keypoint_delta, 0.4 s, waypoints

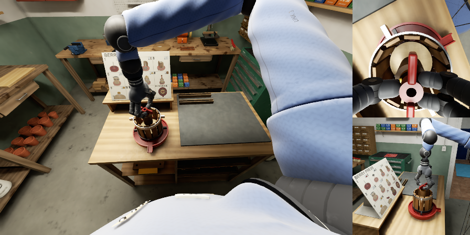R -166 464 429, 1 100 0, -45 0 -89, 20, tips 0 -24 159, 15 18 160, -15 19 159. Base. Head -10 50. Camera 1544, 0 77 64, 100 0 0

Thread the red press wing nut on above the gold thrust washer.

R500498500494500489506500514t500501500i500499500m500499500 B500500500
